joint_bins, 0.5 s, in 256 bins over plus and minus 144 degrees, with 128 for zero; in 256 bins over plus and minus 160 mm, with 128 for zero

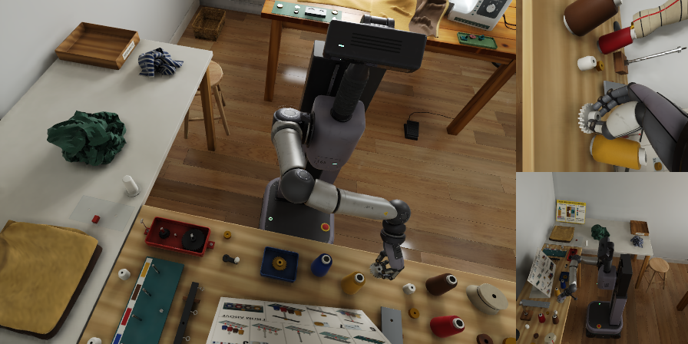R joints 106 -3 79 97 -117 -78 67, 444 183 822, 17 -27 -95, 85 53 0, 15, tips 13 26 104, 20 54 104, 5 52 106, -8 36 48. Torso joints 610. Base. Camera 761 -202 1728, -55 -3 -83, -14 99 6

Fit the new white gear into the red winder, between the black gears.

131 129 132 127 132 126 124 0 128 128 128 128 128 128 128 128 128 128 128 128 127 128 128 128
